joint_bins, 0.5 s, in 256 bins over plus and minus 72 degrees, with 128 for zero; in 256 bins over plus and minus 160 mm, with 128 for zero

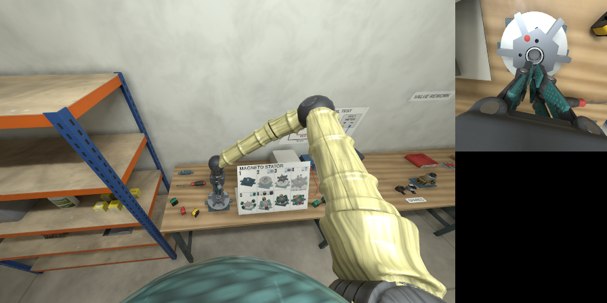R joints 100 25 46 104 90 49 -87, 675 -74 85, 0 0 -100, 30 95 0, 7. Torso joints 843. Base. Camera 133 -17 879, 73 -15 -66, -21 -98 0

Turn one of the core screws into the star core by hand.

128 130 128 130 126 128 225 0 127 128 128 128
